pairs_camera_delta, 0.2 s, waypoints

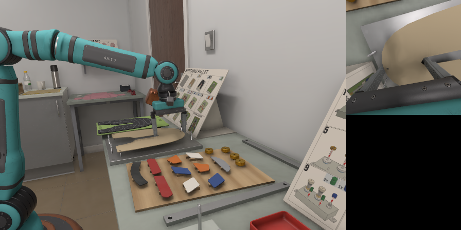R -11 62 869, 6 97 24, -94 14 -32, 105. Camera 310, -4 -97 -24

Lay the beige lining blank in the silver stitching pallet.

position x=+0 y=+14 z=+4 grip=-4
